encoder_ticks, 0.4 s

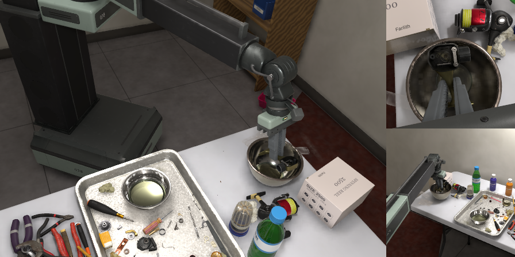R joints 26 374 -2 -75 10, 905 -437 98, 21 -15 -97, -59 -81 0, 12. Torso joints 585. Camera 837 -1148 828, -18 69 -70, 95 31 6
2349,374,2021,1195,2159,12,585

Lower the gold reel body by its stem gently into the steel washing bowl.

2350,373,2022,1194,2159,0,538
